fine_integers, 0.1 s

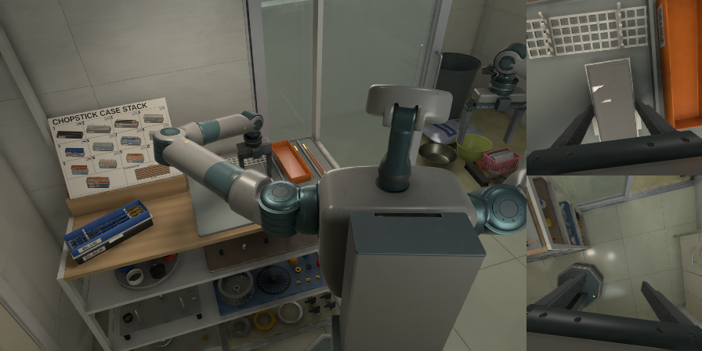R 469 -378 278, 0 0 -100, 0 -100 0, 128. L 589 373 33, 0 0 -100, 35 -93 0, 94. Base. Camera -570 186 951, 78 11 -61, 8 -99 -7
46880,-37821,27787,-31407,3,30,12800,58877,37323,3279,30879,5663,21,9379,0,0,0

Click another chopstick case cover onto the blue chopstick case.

46880,-37832,27786,-31408,3,15,12800,58878,37284,3433,30884,5651,15,8380,-6,6,-4
